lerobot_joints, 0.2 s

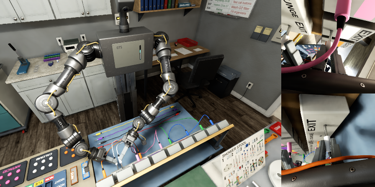R joints 58 47 -113 74 10 23 -20, 566 -264 115, 41 74 -53, -37 -40 -84, 12. L joints 56 -6 -107 60 18 -21 0, 603 -221 210, 62 -72 -30, 43 -1 90, 13. Torso joints 931. Base. Camera 953 -230 944, -72 27 -64, 36 93 -1
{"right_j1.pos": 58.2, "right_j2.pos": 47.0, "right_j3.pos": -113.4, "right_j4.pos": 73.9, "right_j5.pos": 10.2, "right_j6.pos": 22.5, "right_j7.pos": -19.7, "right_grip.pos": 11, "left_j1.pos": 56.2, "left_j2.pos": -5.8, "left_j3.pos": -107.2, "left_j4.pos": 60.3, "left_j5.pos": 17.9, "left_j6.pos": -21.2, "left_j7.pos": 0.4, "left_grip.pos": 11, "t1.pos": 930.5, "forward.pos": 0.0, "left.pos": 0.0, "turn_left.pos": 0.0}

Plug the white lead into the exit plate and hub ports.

{"right_j1.pos": 57.9, "right_j2.pos": 44.8, "right_j3.pos": -112.7, "right_j4.pos": 69.7, "right_j5.pos": 9.6, "right_j6.pos": 24.3, "right_j7.pos": -18.8, "right_grip.pos": 0, "left_j1.pos": 55.7, "left_j2.pos": -7.0, "left_j3.pos": -106.7, "left_j4.pos": 55.3, "left_j5.pos": 17.2, "left_j6.pos": -17.6, "left_j7.pos": 1.2, "left_grip.pos": 0, "t1.pos": 930.5, "forward.pos": 0.0, "left.pos": 0.0, "turn_left.pos": 0.0}
